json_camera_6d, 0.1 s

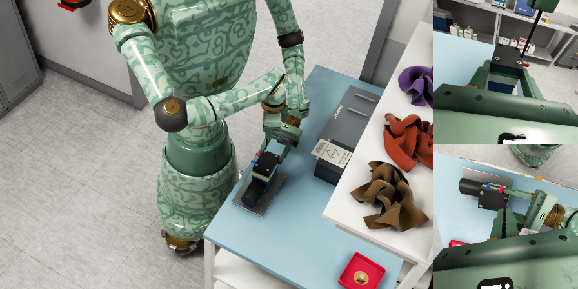R 157 -32 1441, 0 63 78, 5 -78 63, 3. L 172 37 1519, -48 78 -40, -88 -38 30, 56. Base. Camera 1296, 1 -63 -77
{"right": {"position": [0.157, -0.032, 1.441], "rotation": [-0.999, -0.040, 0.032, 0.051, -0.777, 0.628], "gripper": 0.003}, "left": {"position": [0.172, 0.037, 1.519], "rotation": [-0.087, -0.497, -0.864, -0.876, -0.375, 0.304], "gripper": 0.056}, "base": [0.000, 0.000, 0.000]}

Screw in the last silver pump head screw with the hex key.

{"right": {"position": [0.157, -0.034, 1.441], "rotation": [-0.891, 0.351, -0.290, -0.455, -0.691, 0.562], "gripper": 0.000}, "left": {"position": [0.172, 0.037, 1.519], "rotation": [-0.086, -0.497, -0.863, -0.877, -0.374, 0.303], "gripper": 0.045}, "base": [0.000, 0.000, 0.000]}
